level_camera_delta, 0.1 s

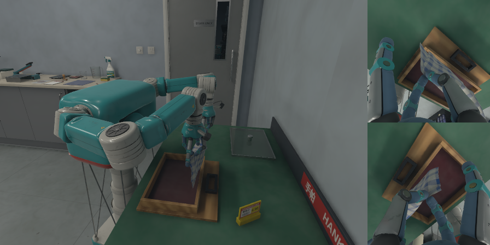R 36 402 658, 1 100 0, -96 1 29, 0, tips 0 -10 121, 75 0 122, 0 3 120, -76 0 122. L 101 405 866, 0 100 1, 95 0 -30, 0, tips 0 2 124, 78 0 121, 0 -10 124, -76 0 122. Base. Camera 604, 0 39 92, 100 0 0

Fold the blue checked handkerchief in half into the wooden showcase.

R490523465499489500501t500505497i500500500m500495498r500500500 L472523475500489500500t500490494i500500500m500514492r500500500 B500500500
